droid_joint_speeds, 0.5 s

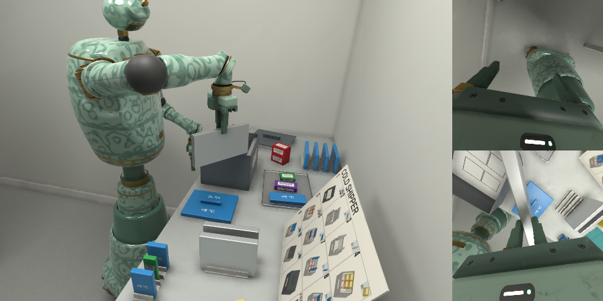R joints 109 45 -101 111 133 -105 58, 425 -198 1159, 0 0 -100, 63 -77 1, 20. L joints -10 36 -29 108 51 -93 62, 237 267 763, -1 0 -100, 0 -100 0, 110. Torso joints 439. Base. Camera 501 -1064 1498, -6 90 -44, 100 8 2

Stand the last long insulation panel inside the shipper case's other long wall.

[0.00, -0.57, 0.15, -0.06, 0.10, 0.01, -0.19, 0.85, 0.00, 0.00, 0.00, 0.00, 0.00, 0.00, 0.00, 0.00, 0.000, 0.000, 0.000, 0.000]
